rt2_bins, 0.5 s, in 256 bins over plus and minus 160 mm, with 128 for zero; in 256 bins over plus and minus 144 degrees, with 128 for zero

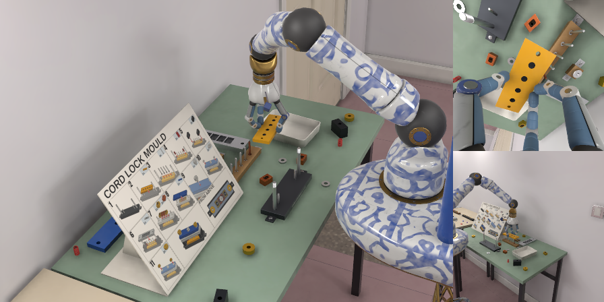R 528 -159 125, 1 0 -100, 100 2 1, 36, tips 0 -43 146, 8 15 141, -9 16 142. Base. Camera -198 1341 1209, 41 -71 -57, -88 -46 -5

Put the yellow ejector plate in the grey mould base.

0 98 204 106 128 128 128 216 128 128 128 128 128 128 128 128 128 128 128 128
